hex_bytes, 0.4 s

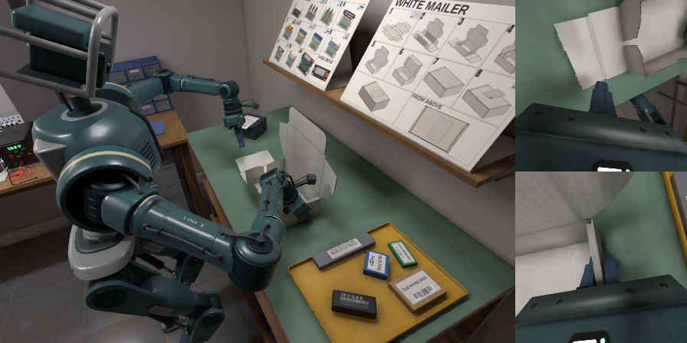R 107 675 647, 48 85 22, 40 1 -92, 12. L -106 587 949, 14 95 -29, -13 -28 -95, 0. Base. Camera 703, -5 61 79, 100 8 0

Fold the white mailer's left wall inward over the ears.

800800800800800800E4980A7358657BA8016E3FFF800800800
